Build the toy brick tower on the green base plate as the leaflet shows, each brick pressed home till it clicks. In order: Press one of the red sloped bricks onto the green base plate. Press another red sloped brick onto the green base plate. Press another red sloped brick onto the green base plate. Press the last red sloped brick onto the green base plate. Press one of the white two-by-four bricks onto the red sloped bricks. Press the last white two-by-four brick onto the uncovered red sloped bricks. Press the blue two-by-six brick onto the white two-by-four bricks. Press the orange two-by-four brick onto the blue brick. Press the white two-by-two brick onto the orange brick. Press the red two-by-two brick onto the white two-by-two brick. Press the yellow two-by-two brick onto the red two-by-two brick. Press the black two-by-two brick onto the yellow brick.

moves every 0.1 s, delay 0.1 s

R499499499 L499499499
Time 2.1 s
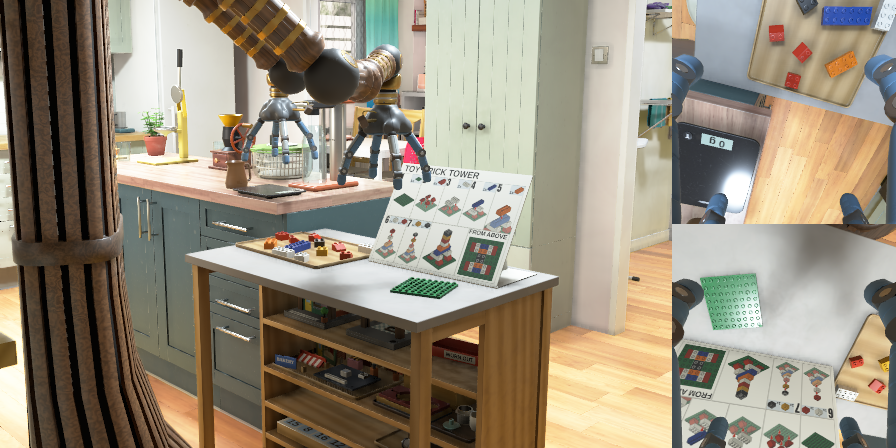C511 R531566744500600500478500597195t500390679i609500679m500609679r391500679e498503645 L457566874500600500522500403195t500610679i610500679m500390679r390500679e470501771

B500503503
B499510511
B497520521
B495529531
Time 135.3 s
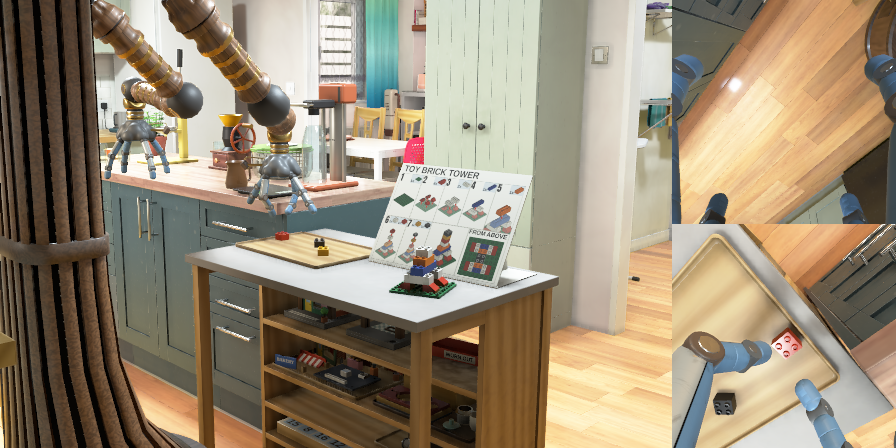C511 R456614868500600498575502567041t500469678i645500658m500530679r354500658e454522767 L330586938500600500564500423195t500610679i610500679m500390679r390500679e388521851

R503509498
hold
hold
R501499499500500499500
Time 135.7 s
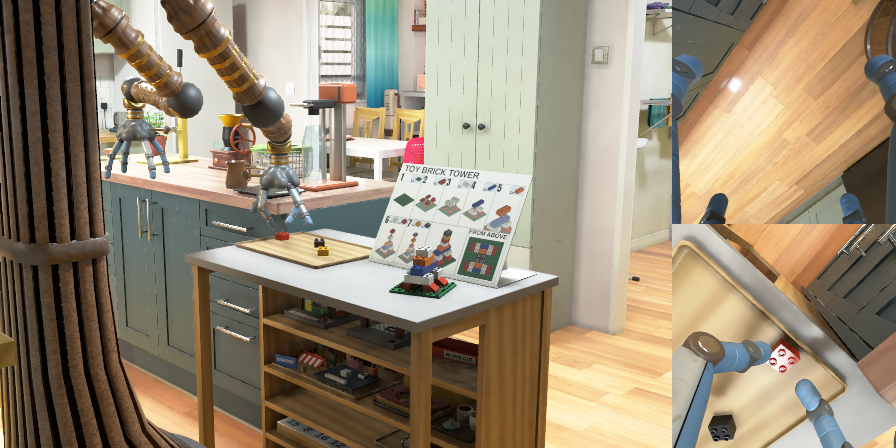C511 R457617868499600500577500564041t500469678i645500658m500530679r354500658e454523766 L330585937500600500564500423195t500610679i610500679m500390679r390500679e388521851

hold
hold
R500499498
hold
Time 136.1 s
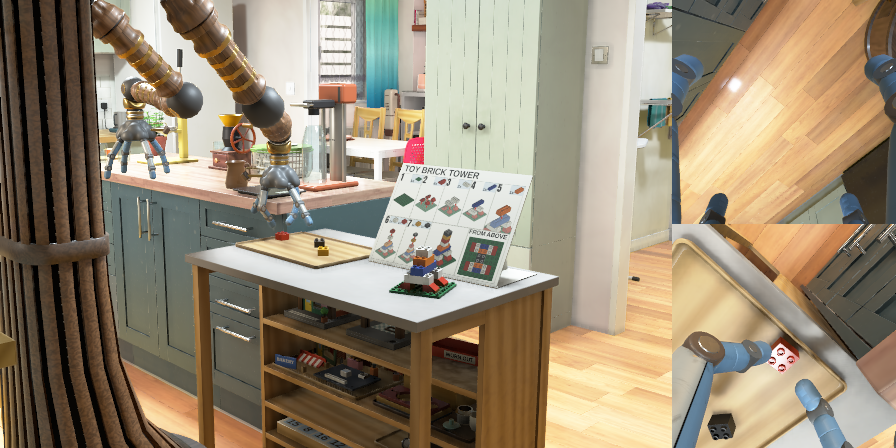C511 R457617869500600500577500564041t500469678i645500658m500530679r354500658e454523766 L330586938500600500564500423195t500610679i610500679m500390679r390500679e388521851

R500499497
R501499496
hold
hold
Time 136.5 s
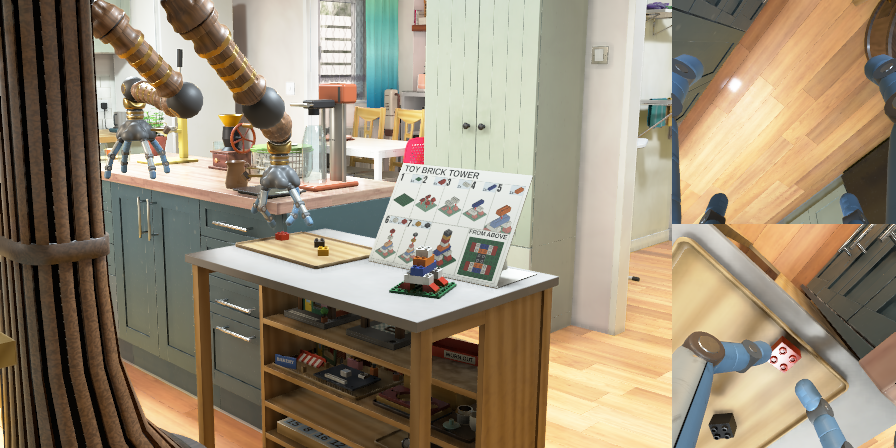C511 R458617868500600500577500564041t500469678i645500658m500530679r354500658e454523765 L330586938500600500564500423195t500610679i610500679m500390679r390500679e388521851

hold
R501504498500497500500
R503509497500495500500
R503514497500496500500
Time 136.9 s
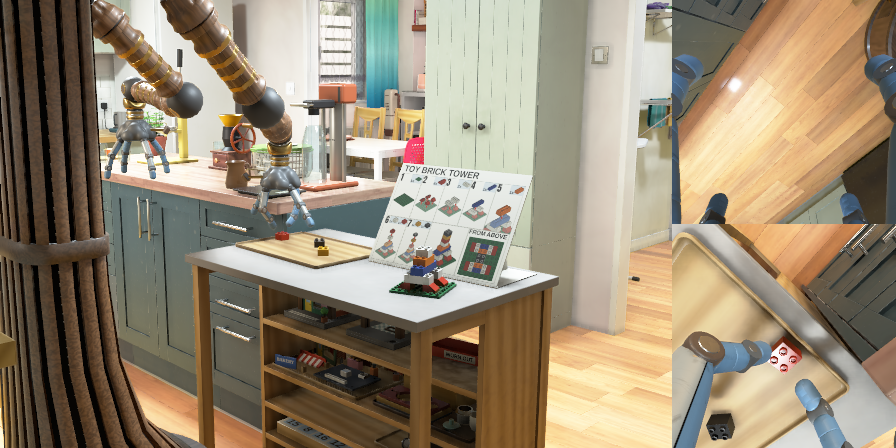C511 R458619868500600499574500567041t500469678i645500658m500530679r354500658e454523766 L330586938500600500564500423195t500610679i610500679m500390679r390500679e388521851

R501515498
R500512499
R499508499
R500503498
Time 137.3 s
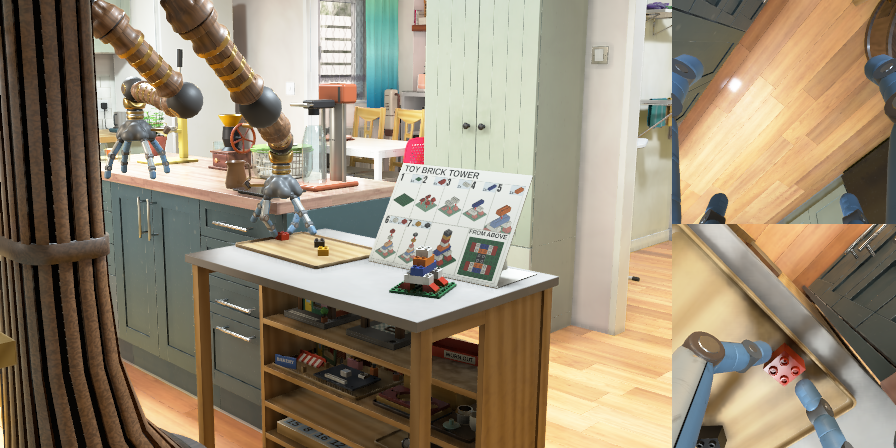C511 R458625868500600499573500568041t500469678i645500658m500530679r354500658e452523768 L330586938500600500564500423195t500610679i610500679m500390679r390500679e388521851

hold
hold
Rt500505500m500495500
Rt500510500m500490500
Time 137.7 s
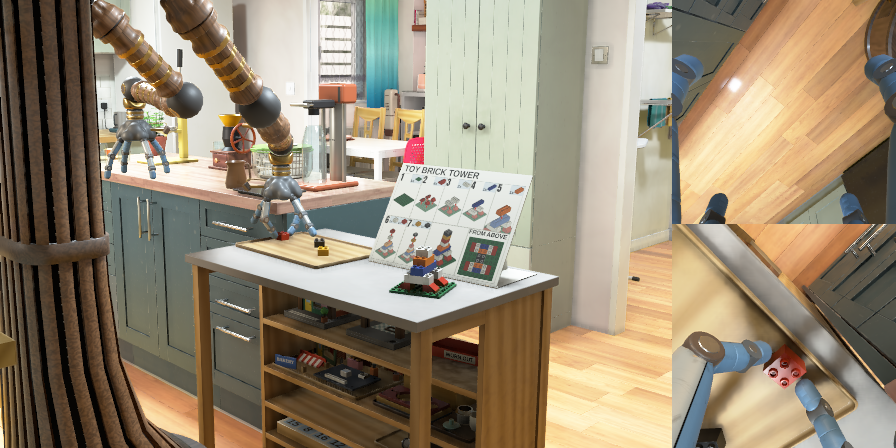C511 R459625867500600500573500568040t500470678i645500658m500530679r354500658e452523768 L330586938500600500564500423195t500610679i610500679m500390679r390500679e388521851

Rt500503499i499500501m500494498r501500501
Rt500501500i501500500m500499500r500500499
Rt500504498i500500501m500494497r501500501
Rt500512495i494500505m500484492r505500505
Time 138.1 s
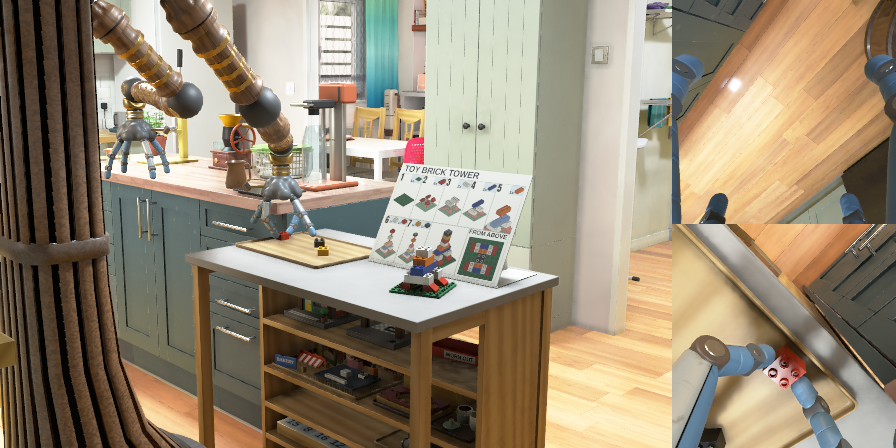C511 R459625868500600500573500568030t500475678i646500657m500524678r355500658e452523768 L330586938500600500564500423195t500610679i610500679m500390679r390500679e388521851

Rt500518491i493500506m500474486r508500506
Rt500518490i490500508m500473484
Ri494500505m500474485r509500507
Ri495500503r505500503
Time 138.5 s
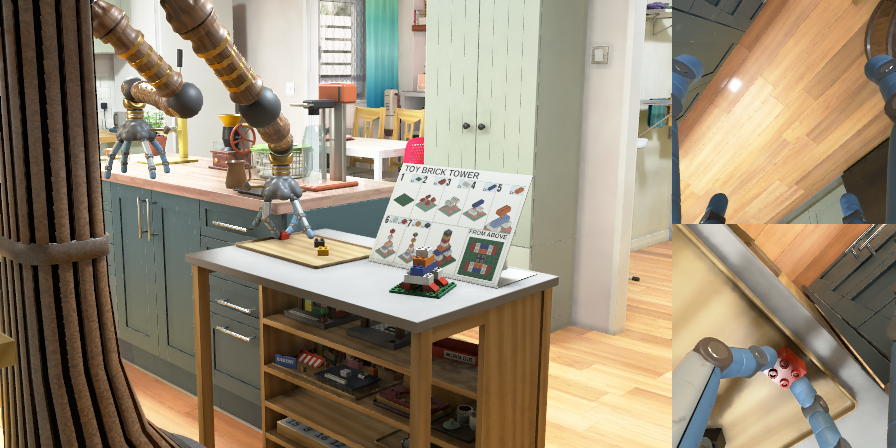C511 R459625868500600500573500568025t500477678i632500669m500522677r368500669e452523768 L330586938500600500564500423195t500610679i610500679m500390679r390500679e388521851

Ri497500502r503500502
hold
R500495498i494500503
R500487498i496500503r497500498
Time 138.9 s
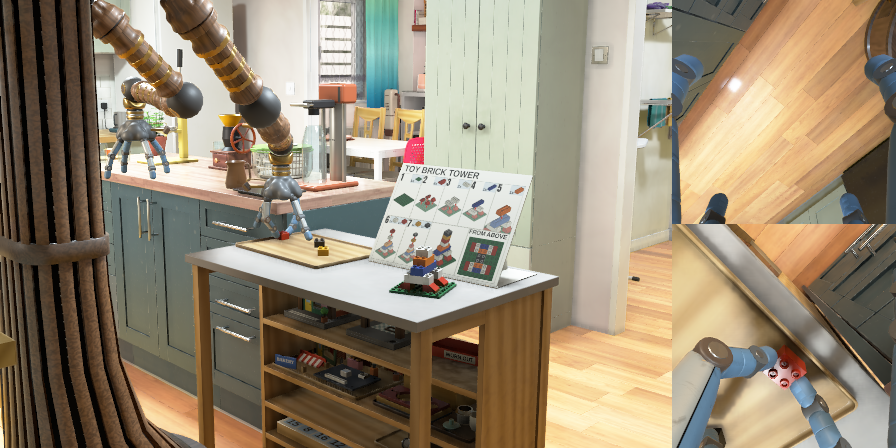C511 R459624868500600500573500568025t500477678i627500672m500522677r374500673e452523767 L330586938500600500564500423195t500610679i610500679m500390679r390500679e388521851

R500474497i496500502
R501458495i496500502e516497491
R504447490500499501500i501500499r497500498e521497486
R508443481500498501500e522499481
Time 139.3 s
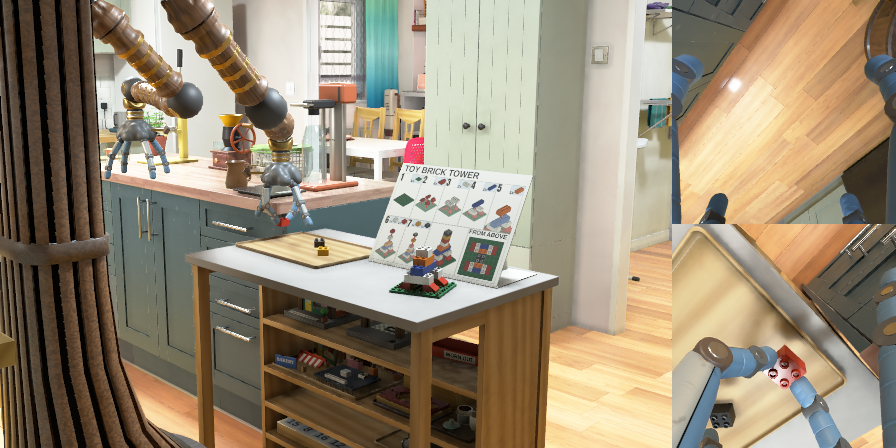C511 R459608866500600501573499569025t500477678i620500677m500522677r374500673e459524761 L330586938500600500564500423195t500610679i610500679m500390679r390500679e388521851

R513448469499497500500e522503474
R519459458499497500500e520507466
R524473449499497501500e516512459
R527485443499497501500e512514454
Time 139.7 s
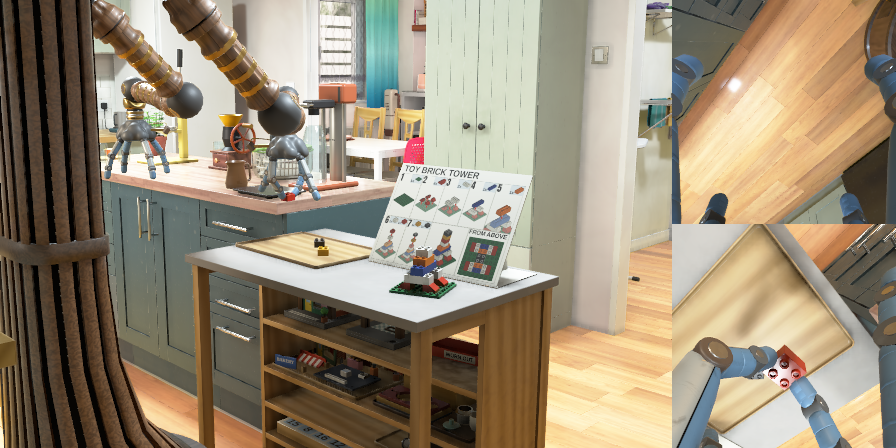C511 R467590850500600501569499572025t500477678i624500674m500522677r373500673e467529744 L330586938500600500564500423195t500610679i610500679m500390679r390500679e388521851

R528495440498496500500e507516452
R528499439498496500500e503515452
R528501440498497500500e500514453
R528501442498497500500e498511455
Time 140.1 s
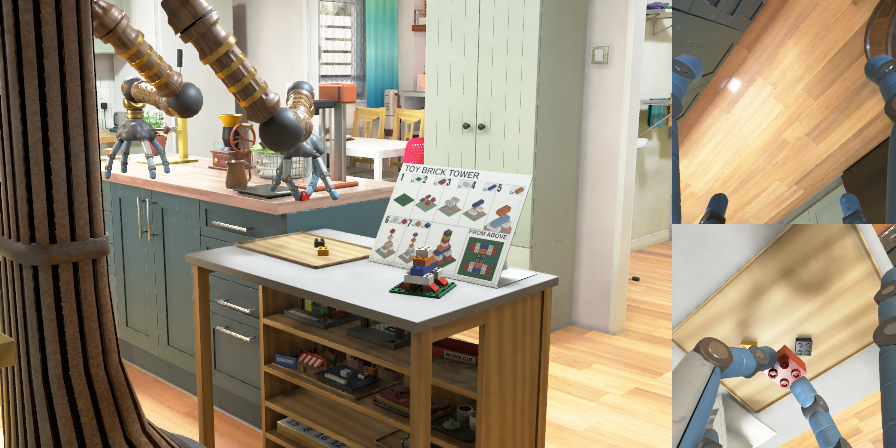C511 R479588824500600501565499576025t500477678i624500674m500522677r373500673e468537721 L330586938500600500564500423195t500610679i610500679m500390679r390500679e388521852

R528501442498497500500e497509457
R530500442498497500500e496506457
R532500442499496501500e497504459
R534501443499496501500e498501461
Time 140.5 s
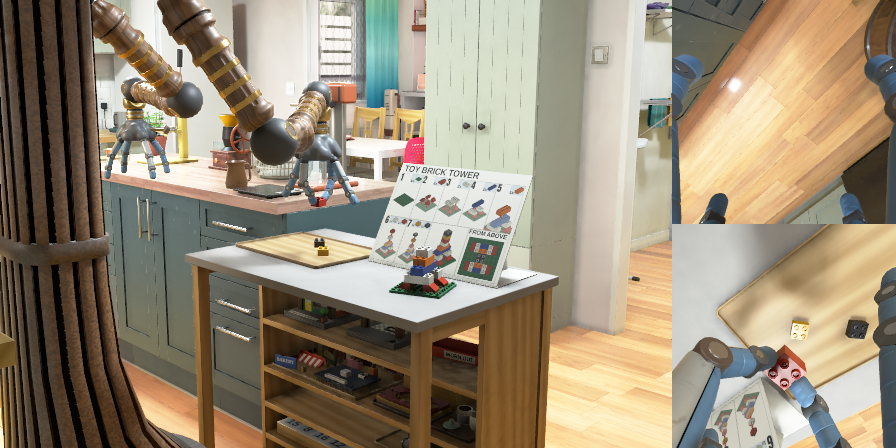C511 R492588800500600501561499579025t500477678i624500674m500522677r373500673e464541701 L330586938500600500564500423195t500610679i610500679m500390679r390500679e388521852

R536501443499497500500e499498463
R537500445498497500500e501495465
R539500446498497500500e504493468
R540500447499497500500e506491469
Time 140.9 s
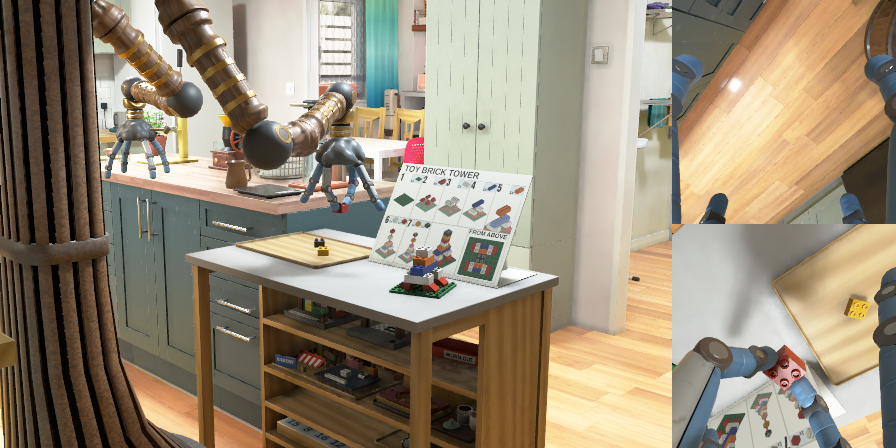C511 R508588776500600500557499582025t500477678i624500674m500522677r373500673e463540684 L330585937500600500564500423195t500610679i610500679m500390679r390500679e388521852

R540500449499496500500e507489471
R542500450499496500500e509487474
R542500451500497500500e510485476
R543499451500497500500e511484477
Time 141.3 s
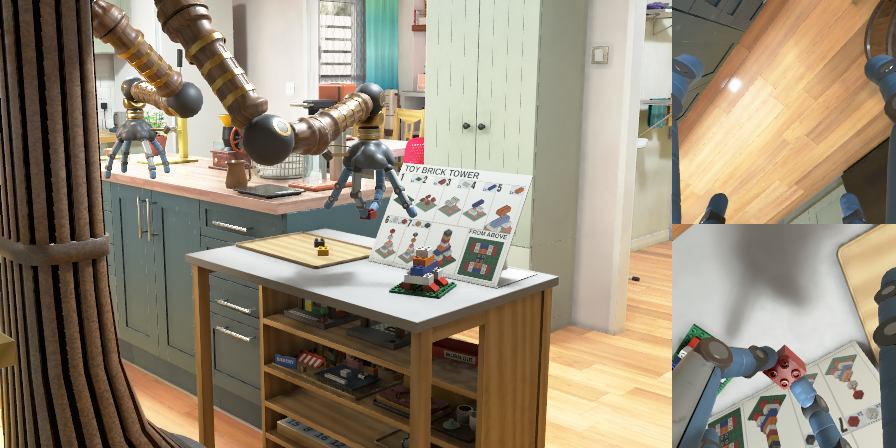C511 R527589754500600500552500585025t500477678i624500674m500522677r373500673e465535671 L330585937500600500564500423195t500610679i610500679m500390679r390500679e388521852

R542499451499497500500e512484479
R542500452500497500500e512483481
R540501454500497499500e512483483
R537505457500497499500
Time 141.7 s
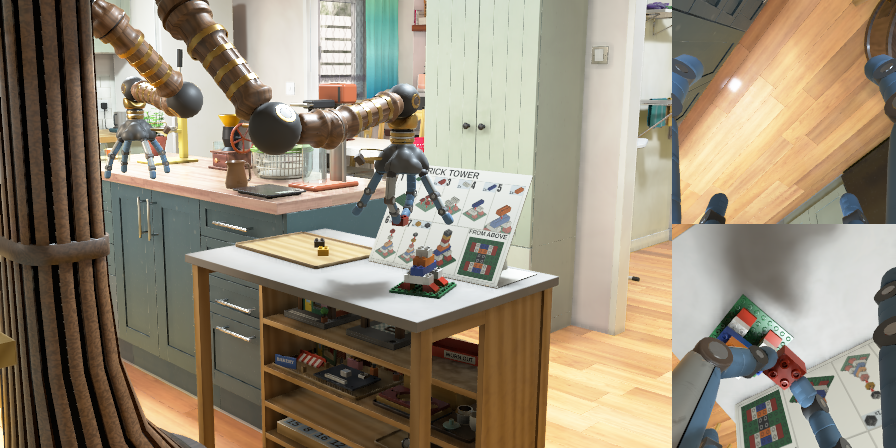C511 R545589733499600500548500588025t500477678i624500674m500522677r373500673e470527662 L330585937500600500564500423195t500610679i610500679m500390679r390500679e388521852

R529508466500497499500t500518490m500476486
R517510480
R506510492499499499500
R500505498
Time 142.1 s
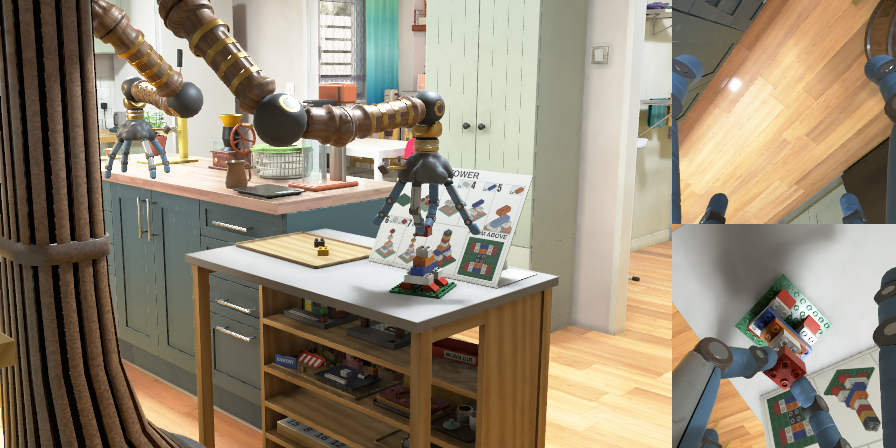C511 R555594723499600500545500589025t500477678i624500674m500522678r373500673e472525659 L330585937500600500564500423195t500610679i610500679m500390679r390500679e388521852

hold
hold
hold
hold
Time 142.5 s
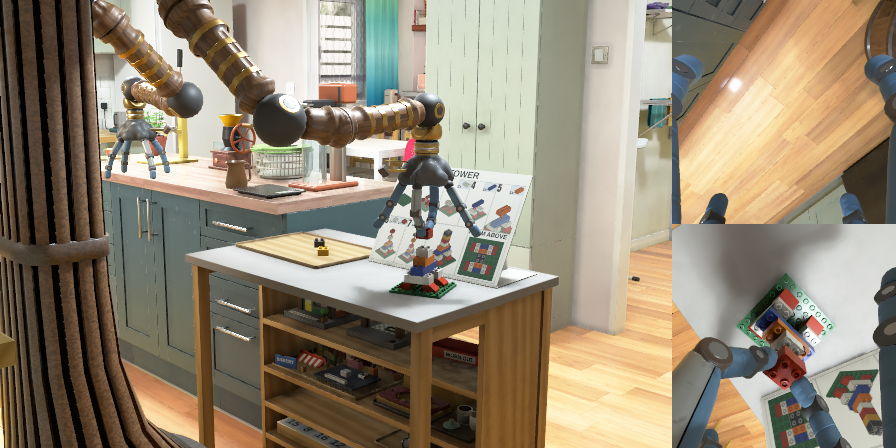C511 R554594723500600500545500589025t500477678i624500674m500522678r373500673e472525659 L330585937500600500564500423195t500610679i610500679m500390679r390500679e388521852

hold
R498499502
hold
hold
hold
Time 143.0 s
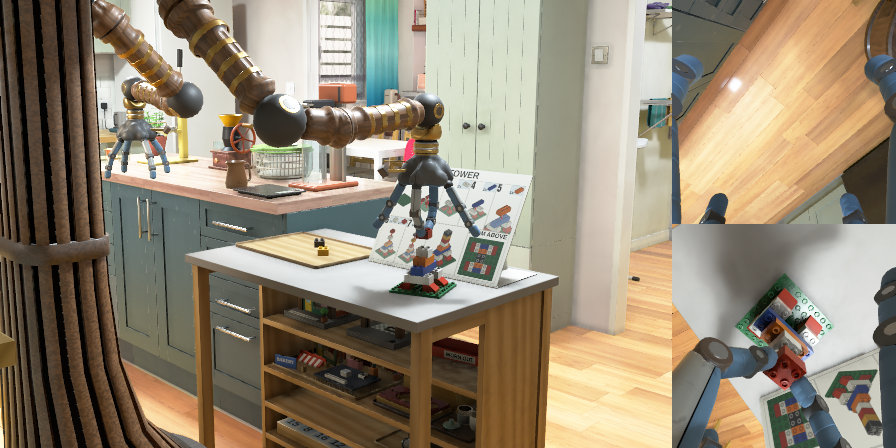C511 R554594724500600500545500589025t500477678i624500674m500522678r373500673e472525660 L330585937500600500564500423195t500610679i610500679m500390679r390500679e388521852

R499503500
R499507500500499500500
R499510500
R499510500
R499507500
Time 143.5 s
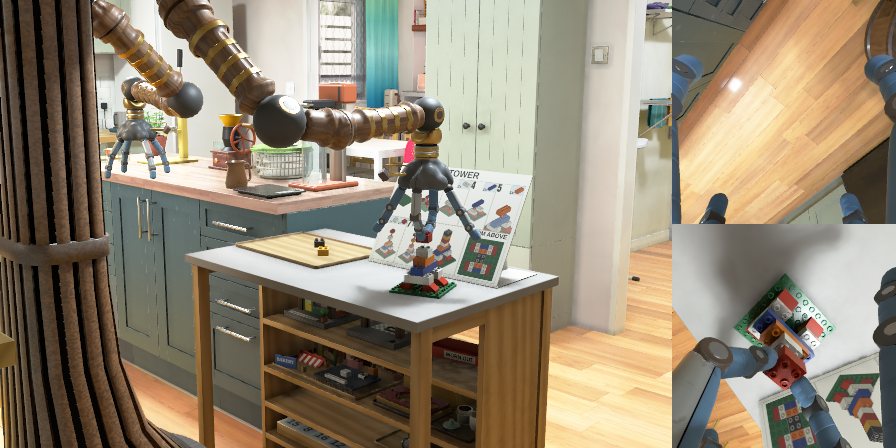C511 R554598724500600500544500590025t500477678i624500674m500522678r373500673e471526661 L330585937500600500564500423195t500610679i610500679m500390679r390500679e388521852

R499505500
R498504500
R498504500
R498506500
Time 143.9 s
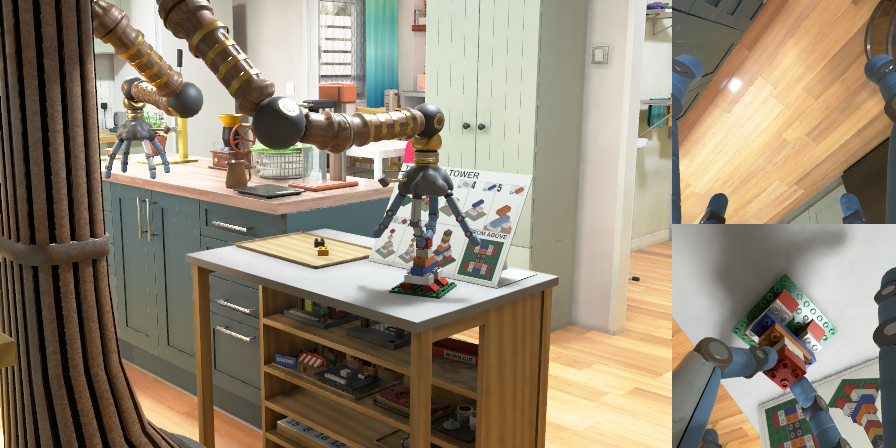C511 R554600724500600500544500590025t500477678i624500674m500522678r373500673e471527661 L330585937500600500564500423195t500610679i610500679m500390679r390500679e388521852

R498508500
R499509500
R499509500
R498509500m500475485
